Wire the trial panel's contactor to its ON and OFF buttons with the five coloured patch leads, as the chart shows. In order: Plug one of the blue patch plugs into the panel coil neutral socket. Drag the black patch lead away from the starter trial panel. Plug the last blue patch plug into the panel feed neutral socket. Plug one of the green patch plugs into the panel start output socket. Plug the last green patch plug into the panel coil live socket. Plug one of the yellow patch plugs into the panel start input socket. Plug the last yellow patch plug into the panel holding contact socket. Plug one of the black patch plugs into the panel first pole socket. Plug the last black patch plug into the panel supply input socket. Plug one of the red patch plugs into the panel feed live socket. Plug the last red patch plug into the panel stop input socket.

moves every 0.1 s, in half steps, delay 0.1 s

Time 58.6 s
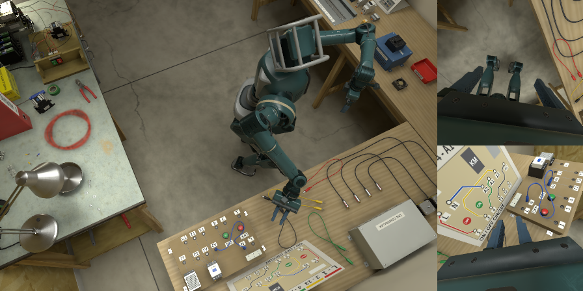C566 R569834308469567432409500542026e539754383 L661821450500600499466499406110e681783519

hold
hold
hold
hold
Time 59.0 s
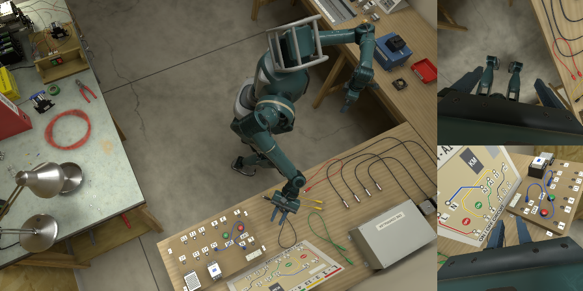C566 R568834307469567432409500542026e538754383 L660820449500600499466500406110e681783519

R510502504498502494500e492508496
R522506510496504486500e480518492
R540510518494510476500e466538480
R558514525492514466500e460556468
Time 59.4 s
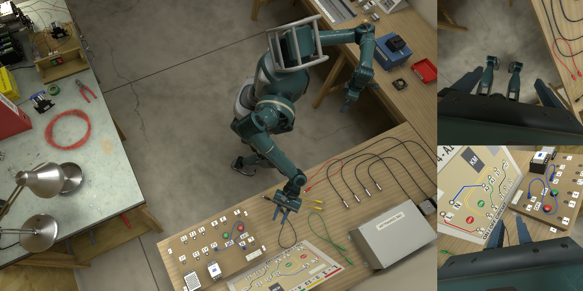C566 R572835309473568432411508544026e536756382 L660820449500600499466500406110e681783519

R574518527492516456500e474554464
R584522529493518450500e490546462
R590522527493520448500
R590524523497522446500
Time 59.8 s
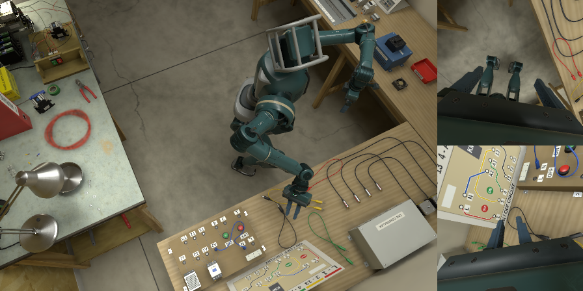C566 R591840316490571430429544555026e531770372 L660820449500600499466500406110e681783519

R590526515499522446500
R592526509501522448500
R590528501503522448500
R590528491505520446500
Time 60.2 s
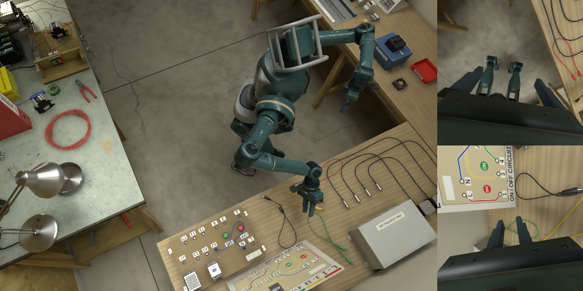C566 R609845318505572431458564564026e534780363 L660820449500600499466500406110e681783519

R588528481509520446500
R586528473511520448500
R580528463513520448500
R575526453513520448500
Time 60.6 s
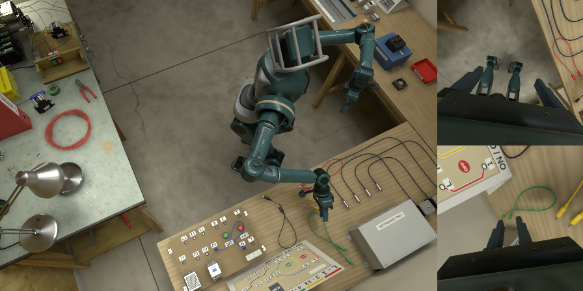C566 R630852312525571434501568573026e543801353 L660820449500600499466500406110e681783519

R569526441517520448500
R561524433519520450500
R553522425521518450500
R547522421523518450500
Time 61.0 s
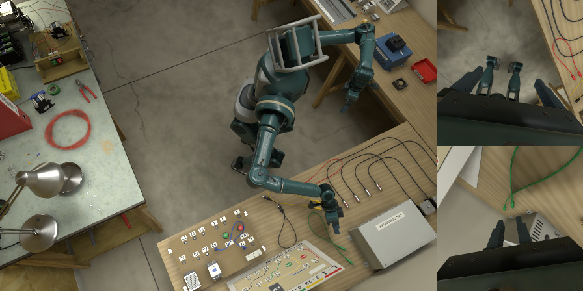C566 R643857299540567438533553578026e548810351 L660820449500600499466500406110e681783519

R539524418525518452500
R535526416527516454500
R531532422524514458500
R525538430522512462500
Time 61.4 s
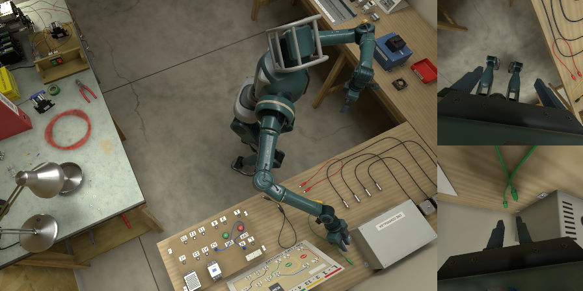C566 R652864280557561445558517579026e558825349 L660820449500600499466500406110e681783519

R519540448516508472500
R512536464510506482500
R508526478
R504516490500500498500
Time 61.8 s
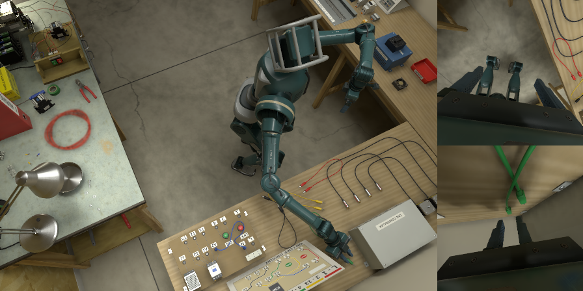C566 R655872271563558448564500577026e565832350 L660820449500600499466500406110e681783519

hold
hold
hold
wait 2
R502502498500502500500
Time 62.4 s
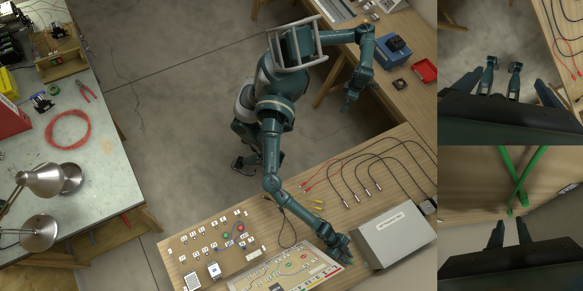C566 R656873271563557448563500577026e567834351 L660820449500600499466500406110e681783519

R504504496500504500500
R508504494500506500500
R508502494500508500500
R508506496500506500500
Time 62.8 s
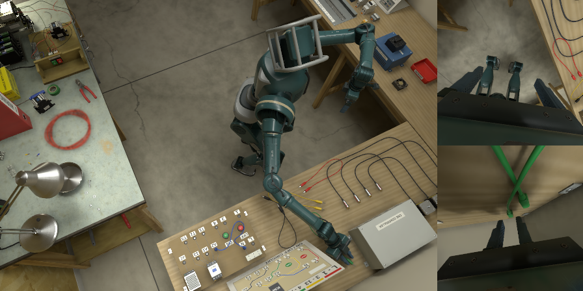C566 R657874270562557446566500575026e569835351 L660820449500600500466500406110e681783519

R506510496
R504510496
R504508498
R506510498
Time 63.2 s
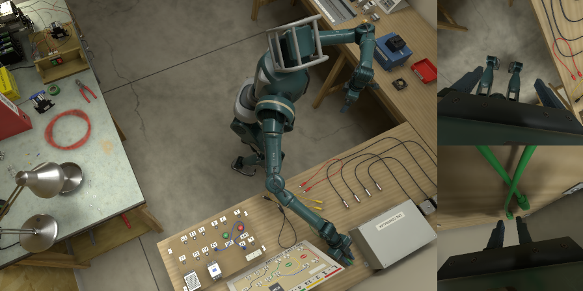C566 R658876269561557445567500574026e571836351 L660820449500600500466500406110e681783519

R504510498
R504510498
R504510498
R506510498
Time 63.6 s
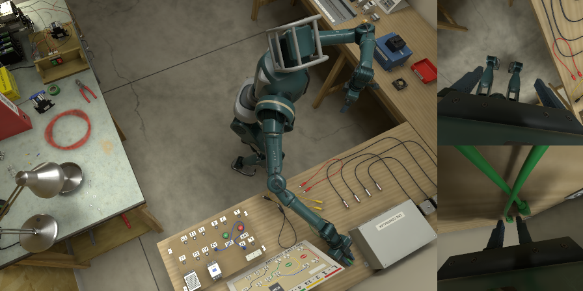C566 R659878269561557445567500574026e573837352 L660820449500600499466500406110e681783519

R500500500
hold
hold
hold
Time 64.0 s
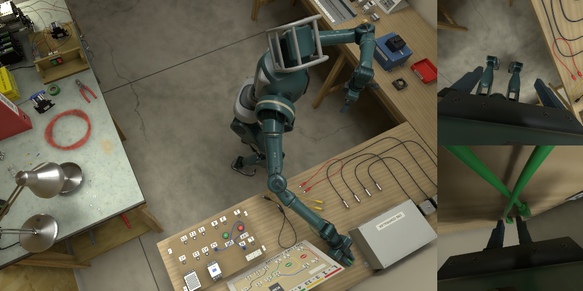C566 R659878269561557445567500574026e573837352 L660820449500600500466500406110e681783519

hold
hold
R500500500500500500474
hold
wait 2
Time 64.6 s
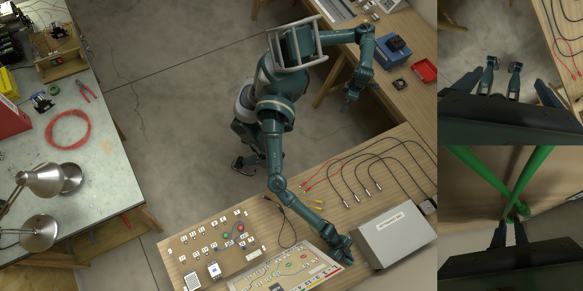C566 R659878269561557445567500574012e573837352 L660820449500600499466500406110e681783519

hold
hold
R496488504502500500500
R490474512504498502500
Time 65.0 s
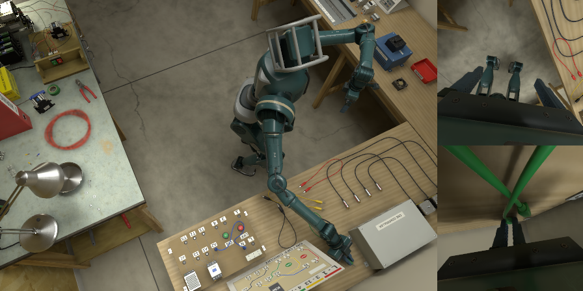C566 R659878269561557445567500574011e573837352 L660820449500600499466500406110e681783519

R478454526506496502500
R468438540510496504500
R455432558516496506500
R445434573524496510500
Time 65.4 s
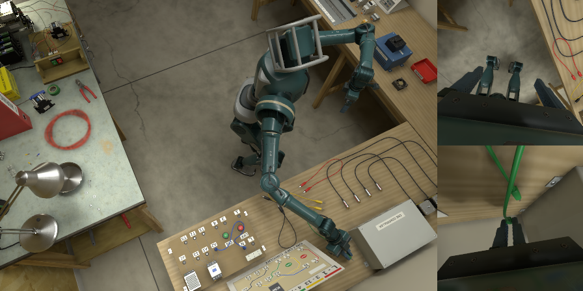C566 R654867276560562450566497575011e564830350 L660820449500600500466500406110e681783519

R433446583532498514500
R425458587536504516500
R417472587542510518500
R411480587546514519500
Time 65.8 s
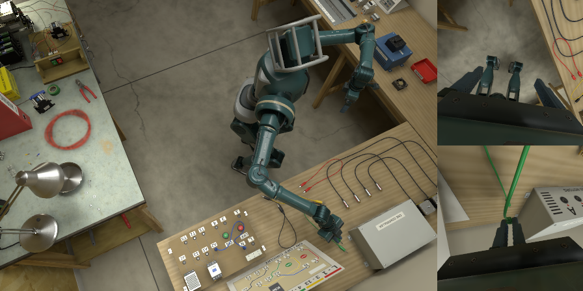C566 R639856294553578465568486572011e547809351 L660820449500600500466500406110e681783519

R407484581548520519500
R401486577552526521500e460438534
R399490573552530521500
R397492569552532523500
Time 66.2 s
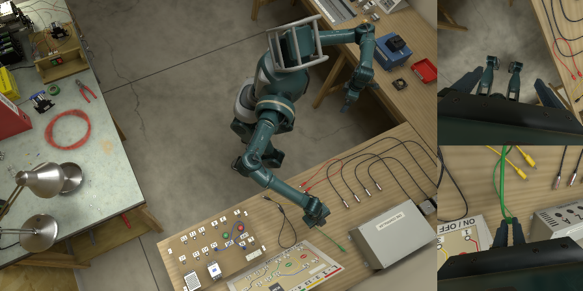C566 R615852313535593492584473548011e535787360 L660820449500600500466500406110e681783519

R395492565554534523500
R397492563554536523500
R399494559552538525500
R399494555550540525500
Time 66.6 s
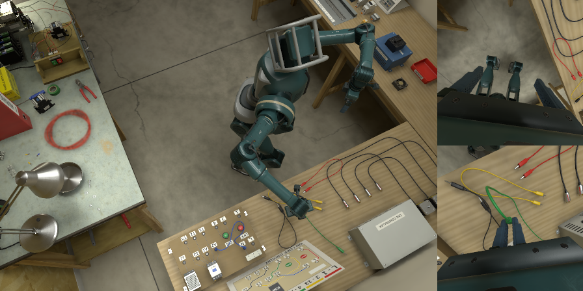C566 R595851326522596519595474517011e531781365 L660820449500600500466500406110e681783519

R401494553548540525500
R401494553548542527500
R403496549546542527500e490486518
R403498547544544528500e490488516
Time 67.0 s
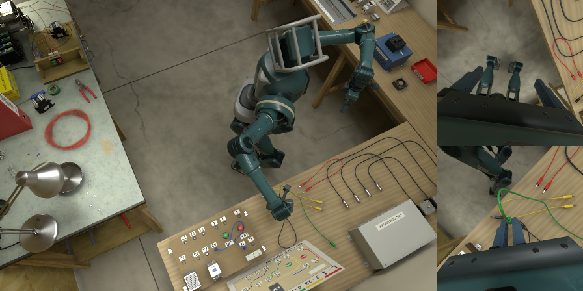C566 R574850338516587547598494479011e528775370 L660820449500600499466500406110e681783519

R403498545540544528500
R404496543536546530500
R400496541534548532500
R398498537530548532500
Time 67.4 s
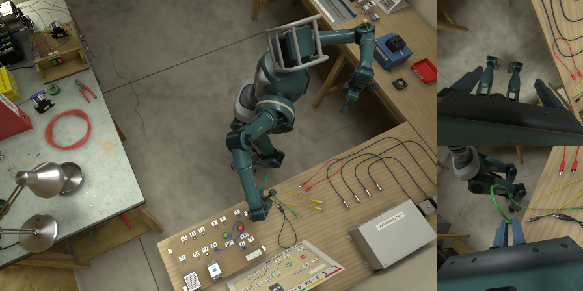C566 R549850349519573566579528446011e527770375 L660820449500600499466500406110e681783519

R398500531522550534500
R398500523514550538500
R400498511504550538500e492488518
R400500499494550536500
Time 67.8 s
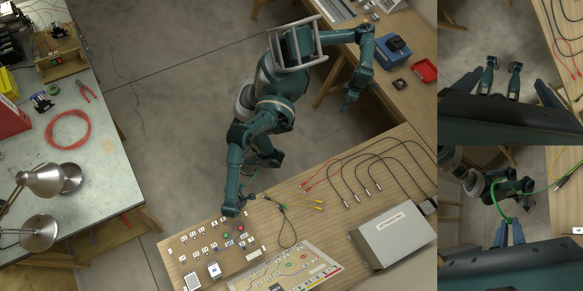C566 R529849354526570567547551428011e527768377 L660820449500600499466500406110e681783519

R408502481484550532500
R422504461474550528500
R441504439466548522500
R455506423460546516500
